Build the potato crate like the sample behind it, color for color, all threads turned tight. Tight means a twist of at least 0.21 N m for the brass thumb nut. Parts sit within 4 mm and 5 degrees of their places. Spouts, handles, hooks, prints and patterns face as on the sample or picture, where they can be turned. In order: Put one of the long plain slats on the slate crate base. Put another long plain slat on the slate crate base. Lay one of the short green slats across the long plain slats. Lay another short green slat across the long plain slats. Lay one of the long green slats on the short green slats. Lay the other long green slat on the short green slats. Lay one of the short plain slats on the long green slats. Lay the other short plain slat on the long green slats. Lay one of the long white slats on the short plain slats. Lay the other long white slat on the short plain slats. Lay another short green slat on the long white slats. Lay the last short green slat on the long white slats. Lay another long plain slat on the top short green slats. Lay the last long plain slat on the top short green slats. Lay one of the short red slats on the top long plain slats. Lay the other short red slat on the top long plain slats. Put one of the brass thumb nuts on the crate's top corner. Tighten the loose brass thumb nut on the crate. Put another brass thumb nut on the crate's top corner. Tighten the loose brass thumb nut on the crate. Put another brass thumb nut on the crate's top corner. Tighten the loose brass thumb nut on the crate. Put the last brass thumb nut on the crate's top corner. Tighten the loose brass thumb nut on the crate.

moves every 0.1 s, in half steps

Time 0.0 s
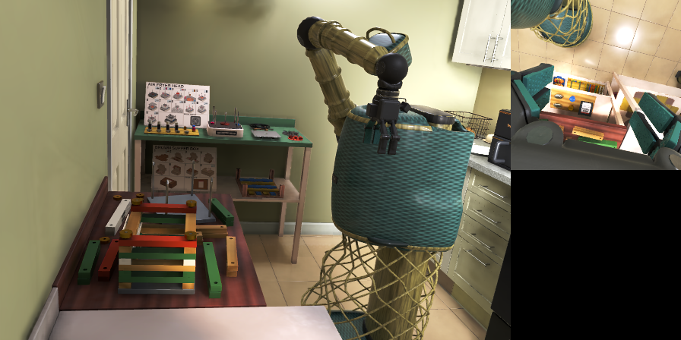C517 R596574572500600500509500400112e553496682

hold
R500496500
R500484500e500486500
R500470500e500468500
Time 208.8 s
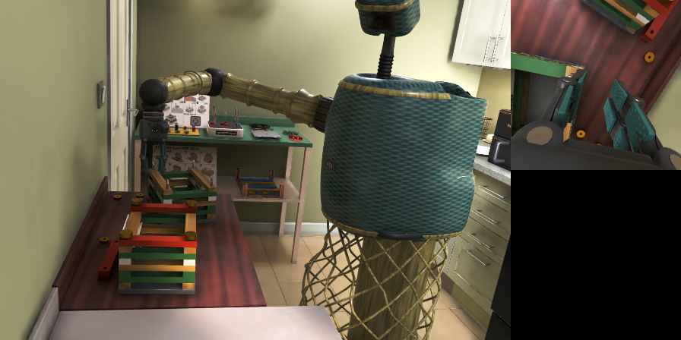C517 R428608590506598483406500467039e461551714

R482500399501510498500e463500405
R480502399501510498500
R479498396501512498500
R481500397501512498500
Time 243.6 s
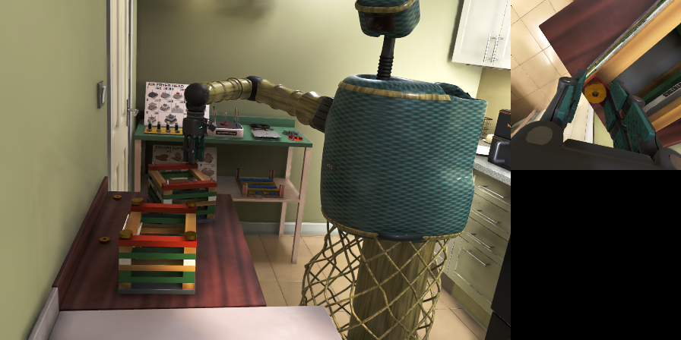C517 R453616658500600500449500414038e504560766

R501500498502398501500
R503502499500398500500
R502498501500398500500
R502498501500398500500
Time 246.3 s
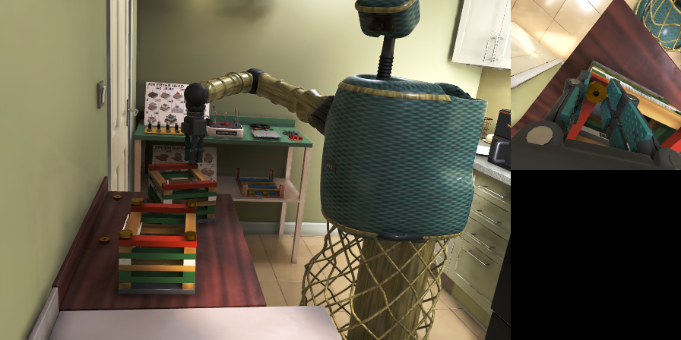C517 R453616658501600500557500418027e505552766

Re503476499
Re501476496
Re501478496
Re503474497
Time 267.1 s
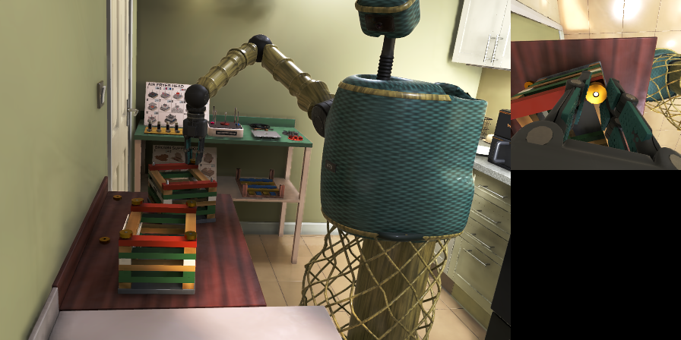C517 R453617658500600500598500482025e507515755

R499498497500512500500
R499498497500512500500
R499498497500512500500e500476487
R499498497500512500500e504458478
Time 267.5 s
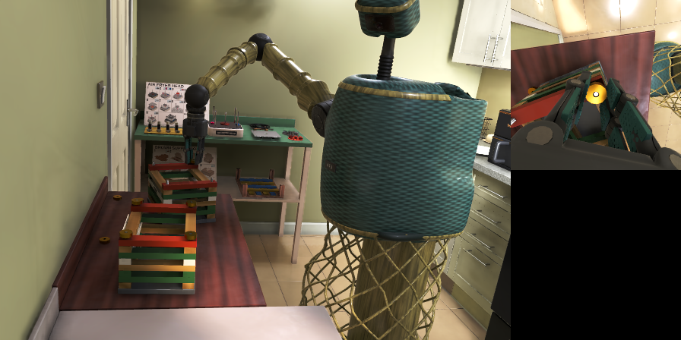C517 R453617658500600500596500473025e508513754

R502500494500512500500e505430457
R502500494500512500500e506392426
R501500496500512500500e510374405
R501500496502512501500e510398412
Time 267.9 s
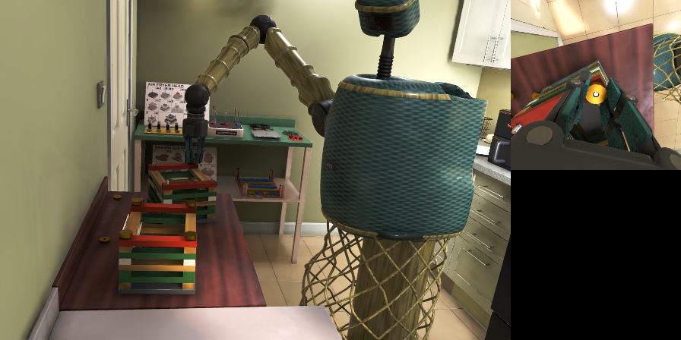C517 R453617658500600499593499464025e509492740

R501500496502514501500e508428428
R499500497500512500500e504448444
R499498497500506500500
hold
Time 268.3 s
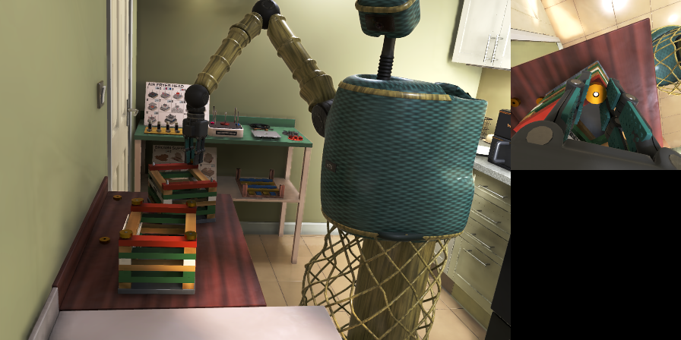C517 R453617658500600500590500456025e510481729

hold
R499498497500500500512
hold
hold
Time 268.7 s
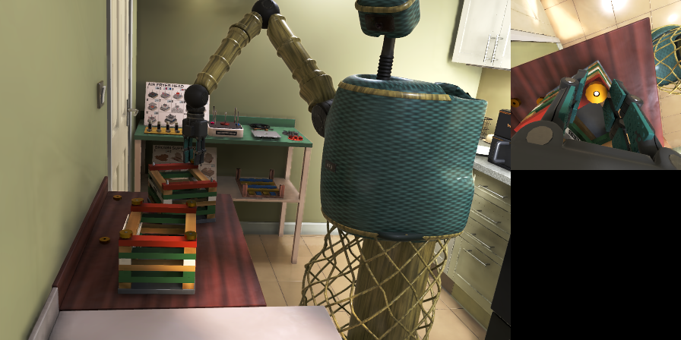C517 R453617658500600500590500456037e510481729

R503500499
R503500499500488500500
R500500500500448500500
R500500500500410500500
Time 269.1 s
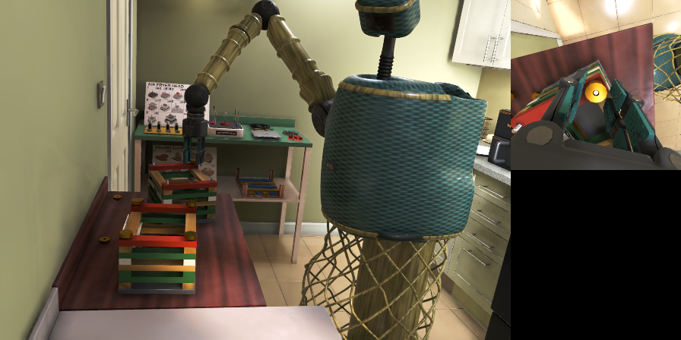C517 R453617658500600500596500472037e510484732

R500500500500396500500
R500500500500394500500
R501498498499392502500
R501498498499392502500e498558546
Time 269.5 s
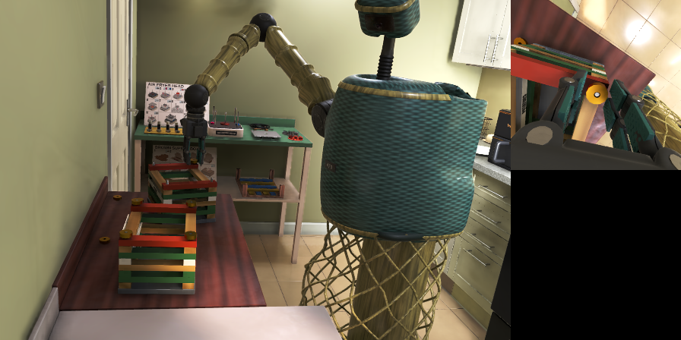C517 R453617658500600500587500550037e509495743

R501500498500394500500
R500502500500396500500
R500500500500398500500
R503498499502398501500
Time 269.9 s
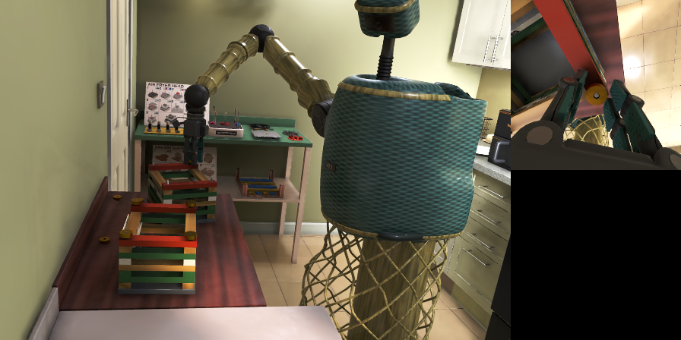C517 R453617658500600500524500597037e508506750

R503498499502398501500e495540524
R501500498500398500500
R500502500500398500500
R500500500500398500500
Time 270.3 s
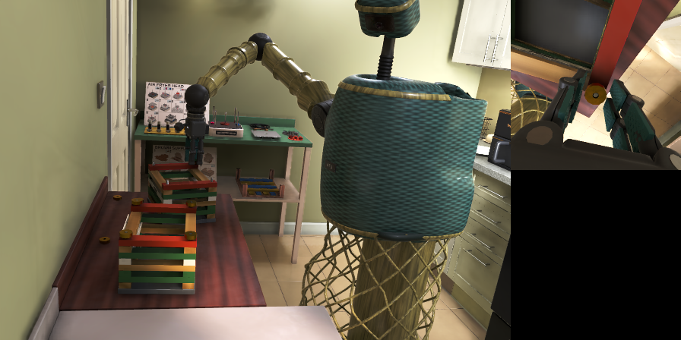C517 R453617658500600500449500586037e508515755

R501498498500396500500
R501498498500398500500
R501500498500398500500
R501500498500398500500
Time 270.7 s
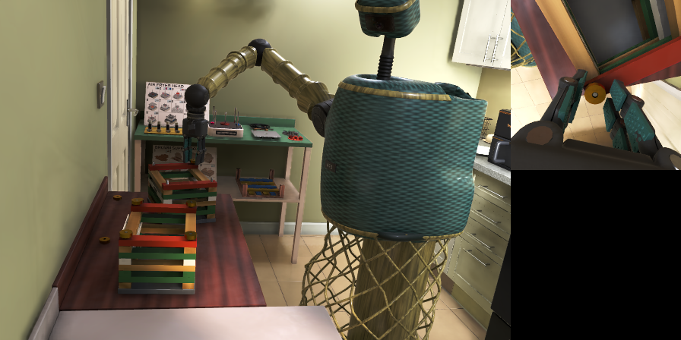C517 R453617658500600500403500525037e507521758

R501500498500398500500e495554519
R501500498500400500500e493592531
R501500503500402500500e495574524
R499500502500400500500
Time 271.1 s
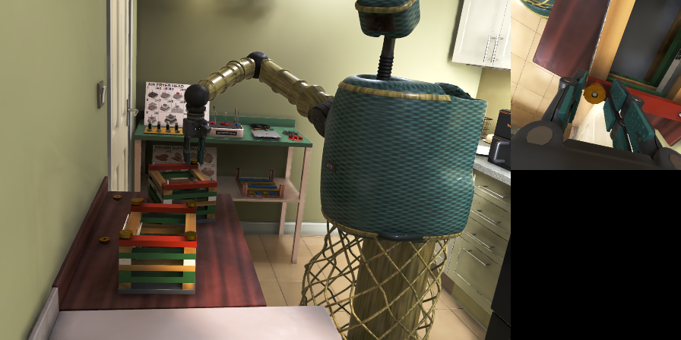C517 R453617658500600500413500451037e506535763

R501500498502398501500
R504498495502396501500
R502498494500396500500
R501498498500398500500
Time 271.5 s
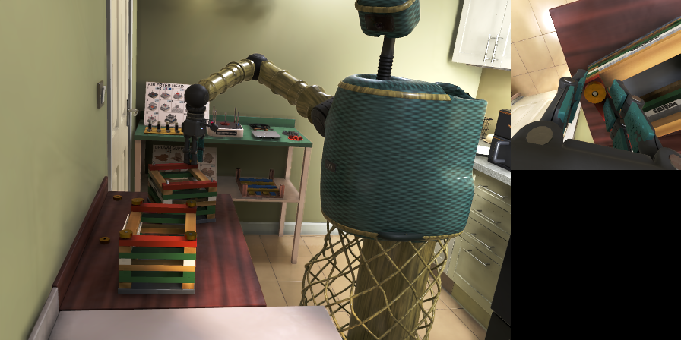C517 R453617657500600500474500404037e506536763

R499500502500398500500
R500500500500396500500
R501500498500402500500
R503500497500438500500
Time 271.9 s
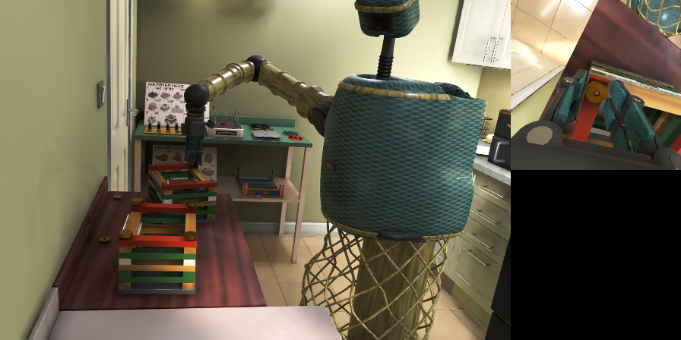C517 R453617658500600500548500412037e506538763

R503498499500478500500
hold
R500500500500500500463
hold
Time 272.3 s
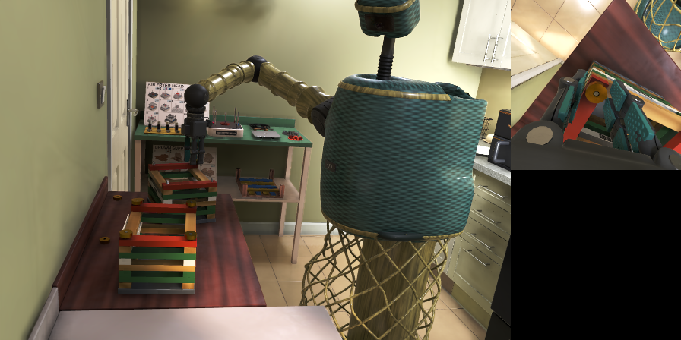C517 R453617658500600500557500418037e506538764

hold
hold
R501498498500506500500
R501498498500540500500
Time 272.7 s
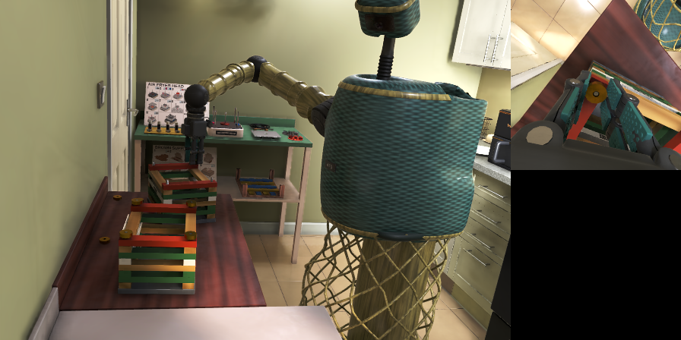C517 R453617658501600500555500417027e506538764

R501498498500580500500
R501498498500598500500e502498501
R501498498500602500500
R501498498500602500500
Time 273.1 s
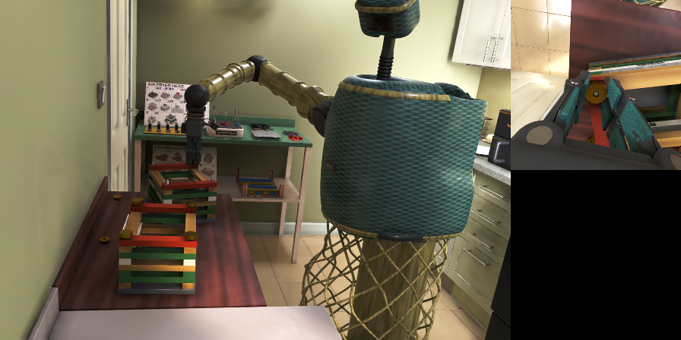C517 R453617658500600500490500400027e506537763

R501498498500602500500
R501498498500604500500
R501498496500604500500
R500498496500602500500
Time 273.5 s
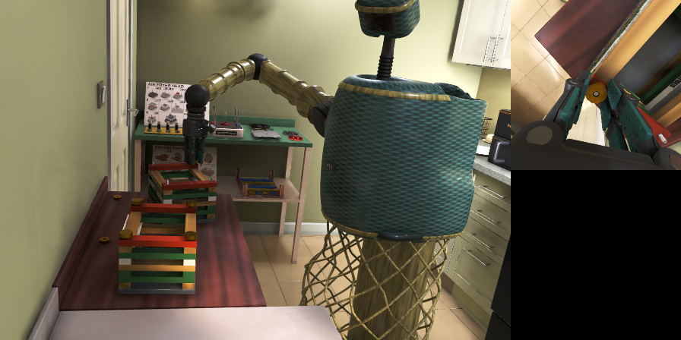C517 R453617658500600500423500436027e506535763

R500498496500602500500e499494497
R500498496500602500500
R500498496500604500500
R500498496500604500500
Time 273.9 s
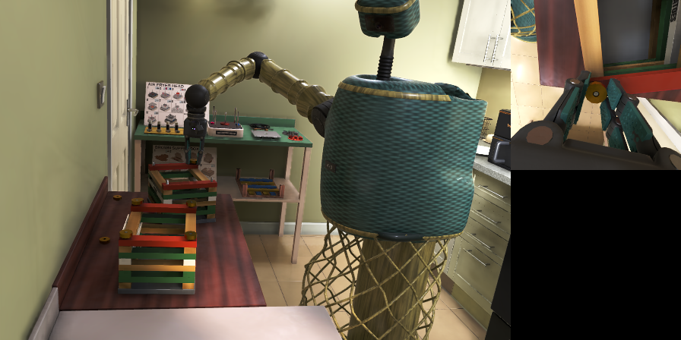C517 R453617658500600500400500510027e506533762

R500498496498602499500
R500498496498602499500
R497498497500602500500
R497498497500602500500
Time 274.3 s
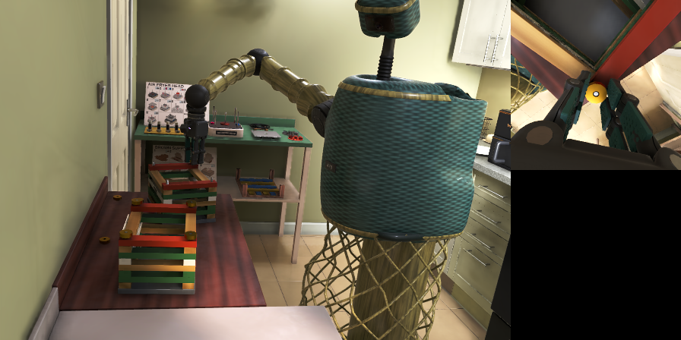C517 R453617658500600500436500577027e506530761

R497498497498604499500e503488499
R497498497499604502500
R497498497499602502500e500488496
R497500497499602502500
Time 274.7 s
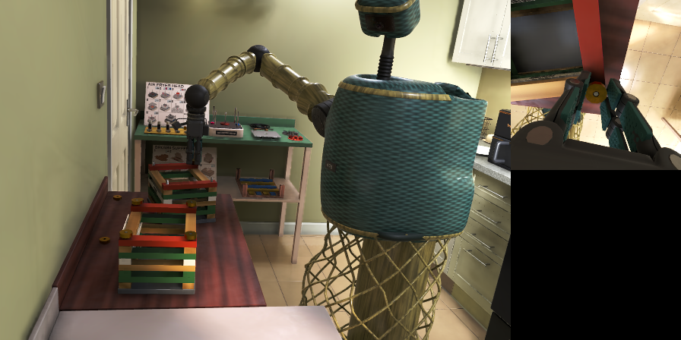C517 R453617658500600500509500600027e506527760

R497500497499604502500
R497500497499604502500
R497500497499602502500
R498500499500602500500
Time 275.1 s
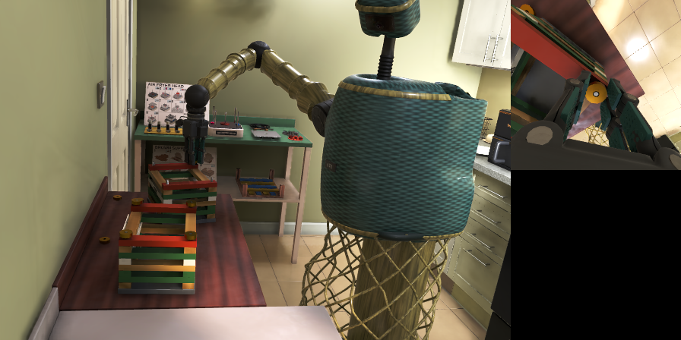C517 R453617658500600500577500564027e507522758

R498500499500604500500e503482493
R498500499500604500500
R498500499500578500500
R498500499500542500500
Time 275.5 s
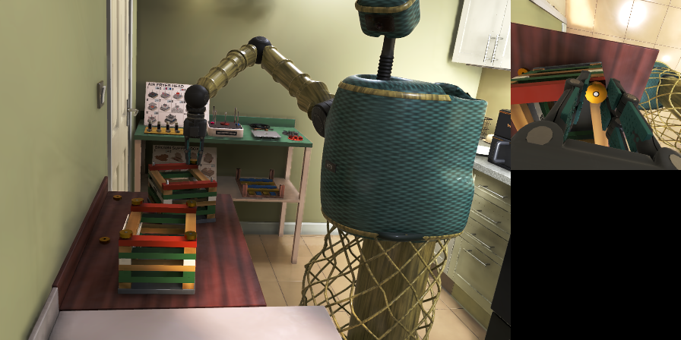C517 R453617658500600500600500498027e507517756

R499500497500520500500
R498500499500514500500
R498500499500512500500
R498500499500512500500
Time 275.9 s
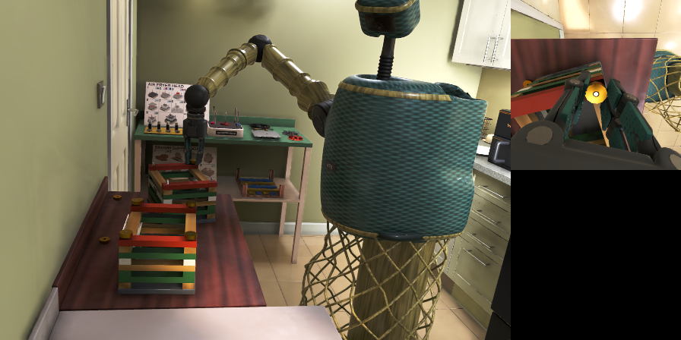C517 R453617658500600500599500485027e507516755

R498500499500512500500
R499500497500512500500
R499500497500512500500
R501500498500512500500e502478490
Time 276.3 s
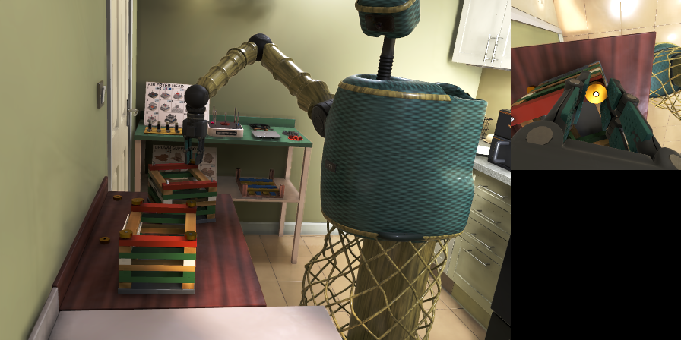C517 R453617658500600500597500475027e507514755

R500500500500512500500e503462480
R501500496500512500500e505434459
R502502494500510500500e506396427
R501500496500512500500e510376405
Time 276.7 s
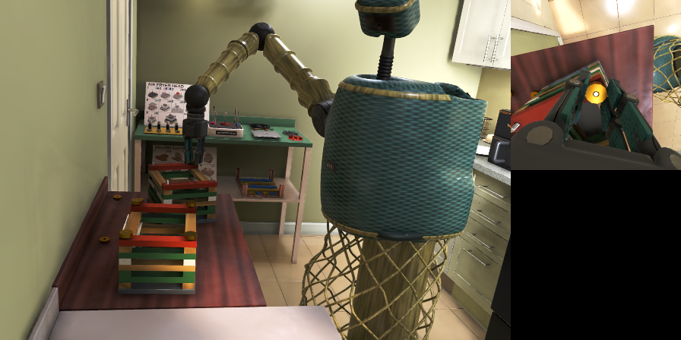C517 R453617658500600499594499466027e508500746

R501500498502514501500e510396412
R501500498502514501500e506426427
R501500498502512501500e505446440
Re503468465
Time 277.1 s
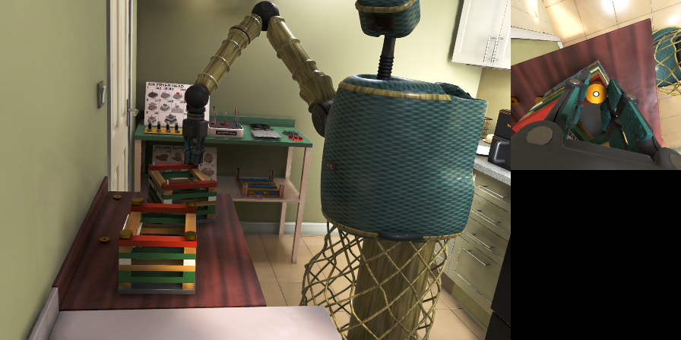C517 R453617658500600500590500457027e510482730

R501500498500502500500
hold
hold
R501500498500500500510
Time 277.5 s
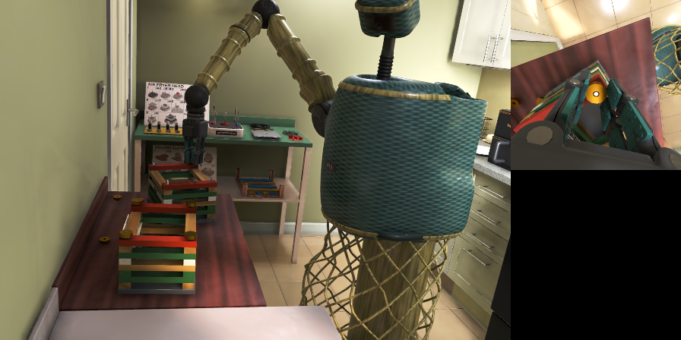C517 R453617658500600500590500456027e510481728

hold
hold
hold
R500498500500474500500
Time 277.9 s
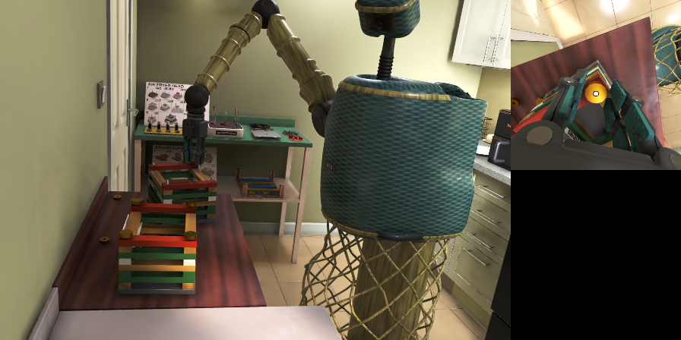C517 R453617658500600500590500456037e510481728

R500498500500430500500
R500500500500402500500
R500500500500394500500
R501500498500392500500
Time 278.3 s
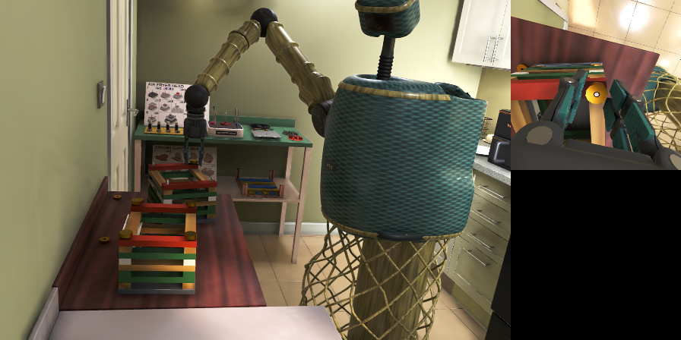C517 R453617658500600500598500519037e509491738

R501500498500392500500
R501500498500394500500
R500500500499396502500e497552537
R501500498499396502500
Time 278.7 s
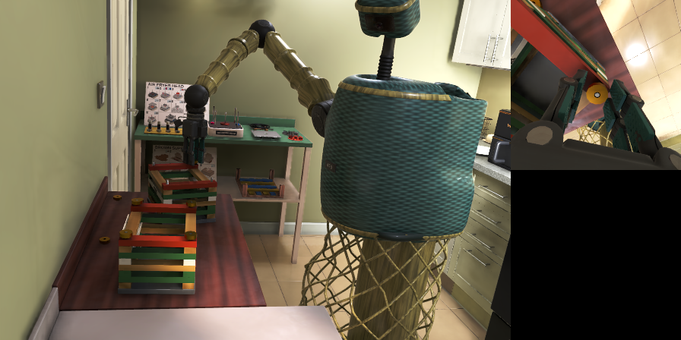C517 R453617658500600500553500585037e508502748

R503500499500398500500
R501498498500398500500
R501500498500398500500e495542524
R500500500500396500500
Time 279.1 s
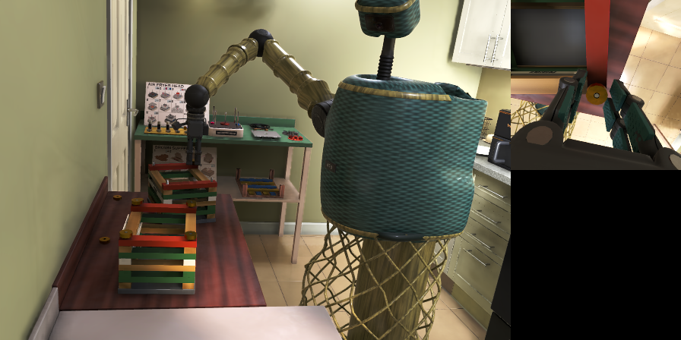C517 R453617658500600500478500598037e508511753

R500500500502398501500
R501498498500398500500
R503498499500398500500
R502500501500396500500
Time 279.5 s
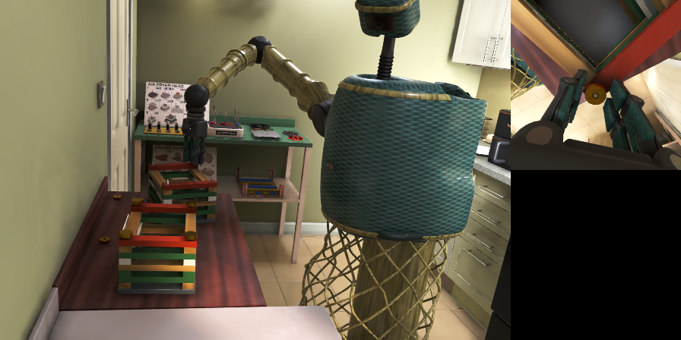C517 R453617658500600500416500554037e507518757

R500502500500396500500
R499500497500398500500e497536514
R501498496500398500500e494578528
R503500499500398500500e493590530
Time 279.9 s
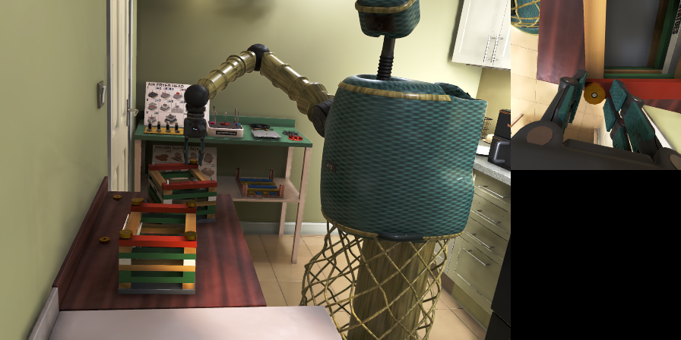C517 R453617657500600500403500478037e506529761

R499502502500398500500
R500500500500396500500
R501498496501398503500
R504498495499398502500
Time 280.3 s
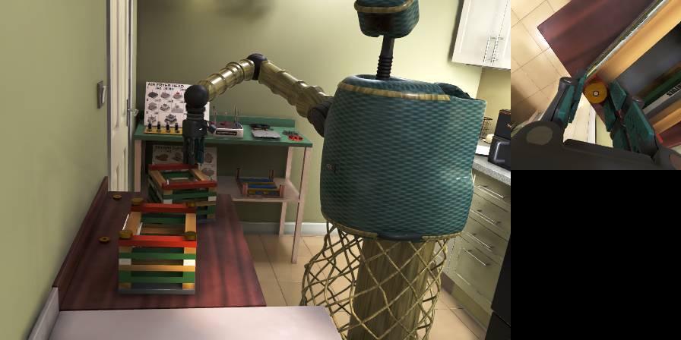C517 R453617658500600500447500415037e506536763

R503498499500398500500
R499500502500396500500
R498500499500398500500
R501498498502398501500
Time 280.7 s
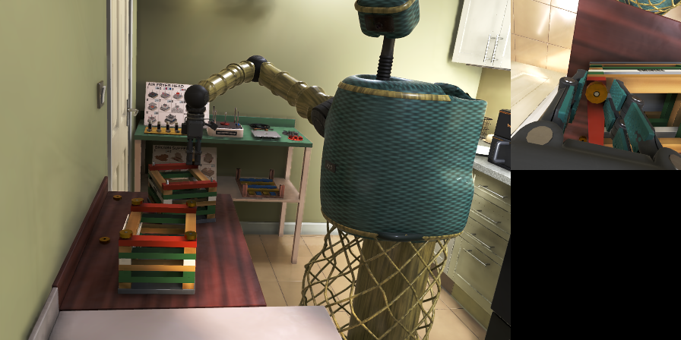C517 R453617658500600499522499402037e506538764

R503498497502416501500
R503500499500458500500
hold
R500500500500500500500
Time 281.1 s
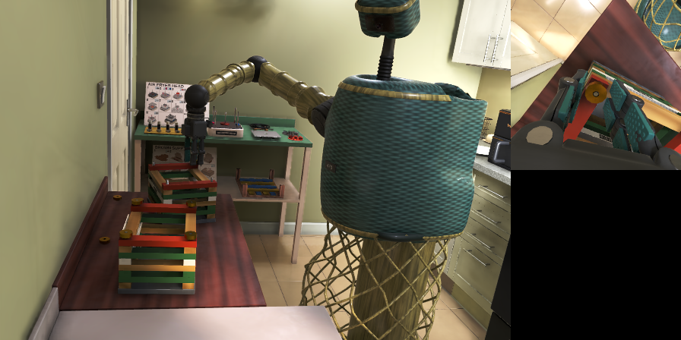C517 R453617658500600500557500418037e506538764

R501498498500500500463
hold
hold
hold
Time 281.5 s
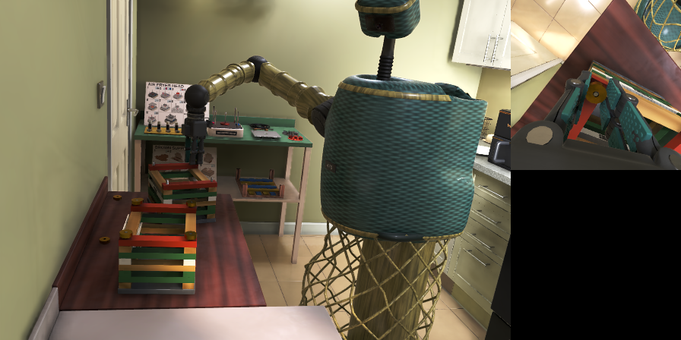C517 R453617658500600500557500418025e506538764

R499500497500520500500
R501500498500560500500
R501500498500590500500
R501500498500600500500e500498500
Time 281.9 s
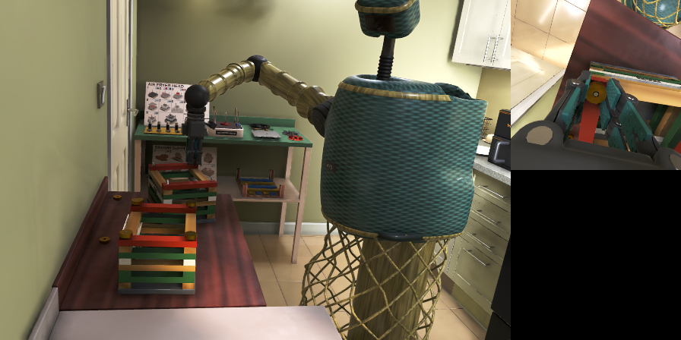C517 R453617658500600500520500402025e506537763

R501500498500600500500
R501500498500600500500
R499500497500600500500
R499500497500600500500
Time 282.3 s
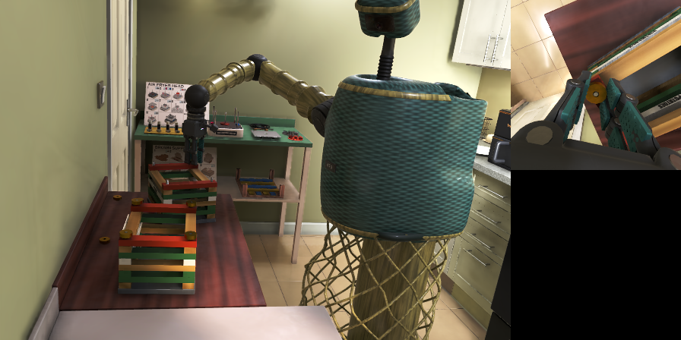C517 R453617658500600500447500415025e506536763

R499500497500600500500
R499500497500602500500
R499500497500602500500
R499500497500600500500e500496500
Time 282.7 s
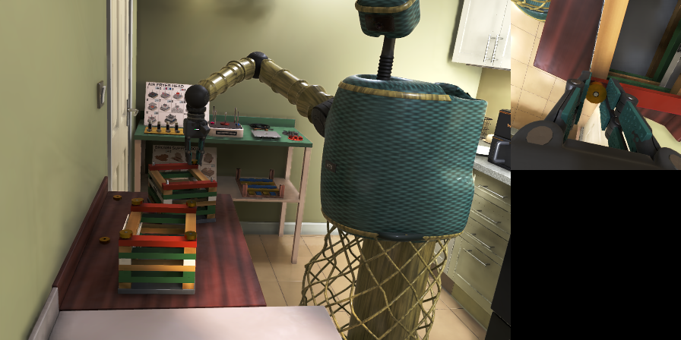C517 R453617658500600500406500466025e506533762

R499500497500600500500
R499500497498602499500
R499500497500602500500
R499500497500602500500
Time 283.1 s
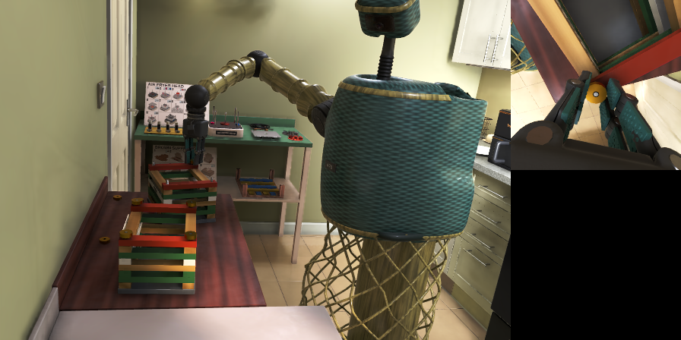C517 R453617658500600500413500549025e506532762

R499500497500602500500
R499500497500602500500
R499500497500602500500
R499500497499602502500
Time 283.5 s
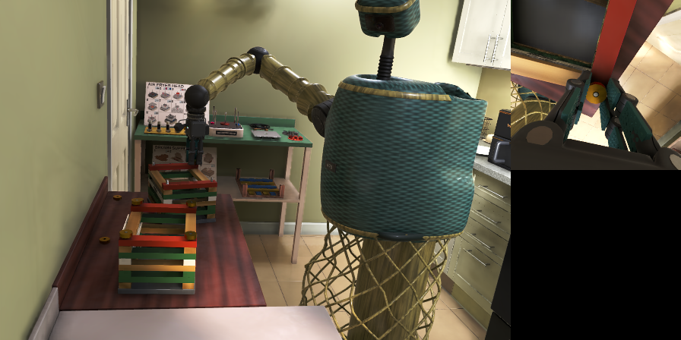C517 R453617658500600500471500596025e506528761

R499500497499602502500e501488496
R499500497500598500500
R499500497500586500500
R499500497500576500500
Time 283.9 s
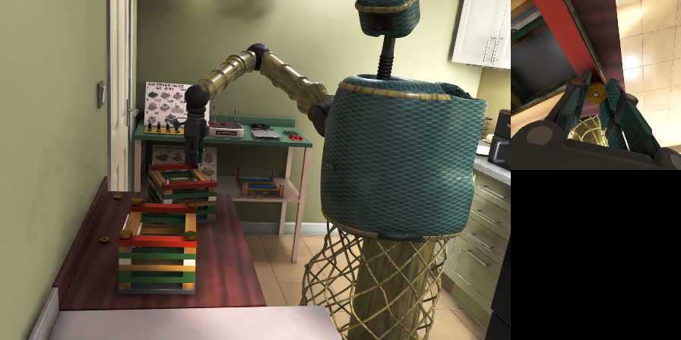C517 R453617658500600500540499592025e507524759

R499500497499564502500
R499500497499546502500
R499500497500524500500
hold
